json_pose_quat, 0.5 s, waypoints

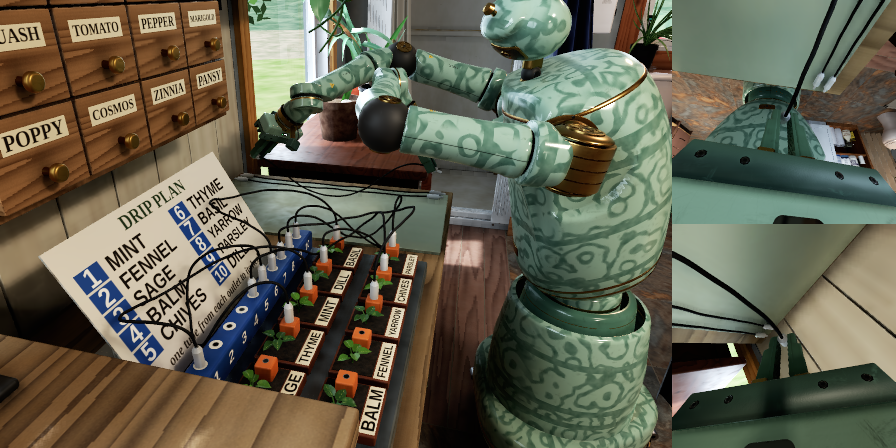R 815 -112 85, 68 -17 -72, 57 73 37, 11. L 377 -51 92, -49 -2 -87, -14 -99 10, 11. Base. Camera 437 1037 463, 13 -89 -44, -99 -15 -1
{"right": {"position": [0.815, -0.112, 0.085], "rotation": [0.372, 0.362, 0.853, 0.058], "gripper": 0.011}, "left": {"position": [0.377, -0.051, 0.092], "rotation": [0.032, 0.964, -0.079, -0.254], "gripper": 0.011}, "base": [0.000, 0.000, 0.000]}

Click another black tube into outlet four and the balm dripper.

{"right": {"position": [0.768, -0.076, 0.128], "rotation": [0.293, 0.660, 0.677, 0.139], "gripper": 0.000}, "left": {"position": [0.406, -0.007, 0.137], "rotation": [0.079, 0.988, -0.099, -0.083], "gripper": 0.000}}
